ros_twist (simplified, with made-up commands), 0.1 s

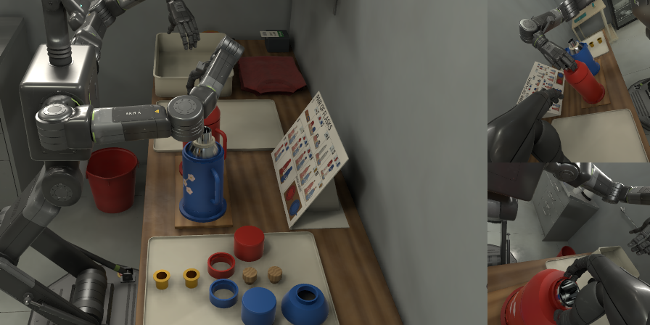R 396 122 294, 0 0 -100, -68 74 0, 53, tips 14 11 125, 24 78 126, 7 78 126, -10 41 66, -21 39 59. L 325 406 371, 0 0 -100, -42 91 0, 96, tips 15 30 112, 21 -123 113, 4 -123 114, -12 -124 110, -29 -119 90. Base. Camera 341 -1527 1181, 10 82 -57, 99 -10 4

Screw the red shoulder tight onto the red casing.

right_twist: {linear: {x: 0.005, y: -0.001, z: 0.002}, angular: {x: -0.07, y: 0.01, z: -1.71}}
right_gripper: {position: 0.037}
right_thumb: {thumb_x: 0.012, thumb_y: 0.114, thumb_z: -0.030}
right_index: {index_x: -0.007, index_y: -0.047, index_z: -0.009}
right_middle: {middle_x: 0.002, middle_y: -0.055, middle_z: -0.009}
right_ring: {ring_x: 0.000, ring_y: 0.000, ring_z: -0.020}
right_little: {little_x: 0.010, little_y: 0.000, little_z: -0.020}
left_twist: {linear: {x: 0.000, y: 0.000, z: 0.000}, angular: {x: 0.00, y: 0.00, z: 0.00}}
left_gripper: {position: 0.096}
left_thumb: {thumb_x: 0.000, thumb_y: 0.000, thumb_z: 0.000}
left_index: {index_x: 0.000, index_y: 0.000, index_z: 0.000}
left_middle: {middle_x: 0.000, middle_y: 0.000, middle_z: 0.000}
left_ring: {ring_x: 0.000, ring_y: 0.000, ring_z: 0.000}
left_little: {little_x: 0.000, little_y: 0.000, little_z: 0.000}
cmd_vel: {linear: {x: 0.000, y: 0.000}, angular: {z: 0.00}}
